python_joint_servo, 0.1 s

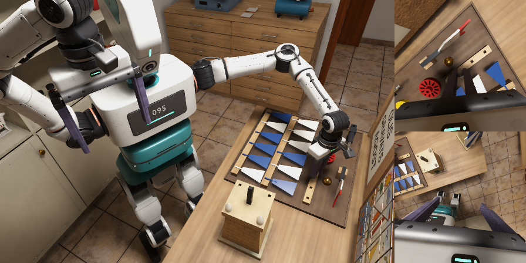R joints 166 23 -124 73 -27 115 -136, 331 -171 516, 0 0 -100, 0 -100 0, 128. L joints 107 61 -122 83 100 -74 15, 493 429 54, 0 0 -100, -7 -100 0, 18. Torso joints 377. Base. Camera 776 -234 888, -62 36 -69, 56 82 -8
right.servo_j([2.892, 0.401, -2.159, 1.282, -0.476, 2.008, -2.382])
right.gripper.move(0.128)
left.servo_j([1.865, 1.063, -2.123, 1.454, 1.750, -1.299, 0.254])
left.gripper.move(0.018)
torso.move(0.377)
base.move(0.000, 0.000, 0.000)

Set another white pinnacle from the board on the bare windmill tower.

right.servo_j([2.892, 0.401, -2.159, 1.280, -0.477, 2.010, -2.383])
left.servo_j([1.946, 1.057, -2.137, 1.491, 1.774, -1.356, 0.286])
left.gripper.move(0.000)
